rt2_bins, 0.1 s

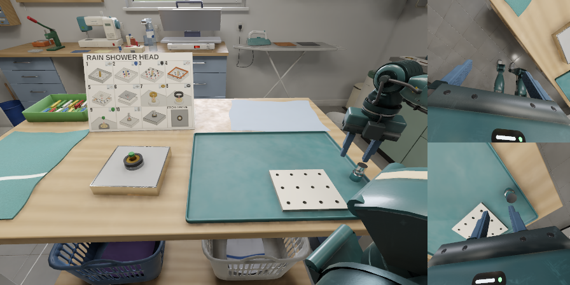R 231 -600 98, 1 0 -100, -87 -50 -1, 42. L 480 244 254, 0 0 -100, 0 -100 0, 110. Base. Head -35 36. Camera 101 -50 440, 67 -46 -59, -57 -82 0

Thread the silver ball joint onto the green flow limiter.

0 127 128 127 128 128 128 159 128 128 128 128 128 128 0 128 128 128 128 128
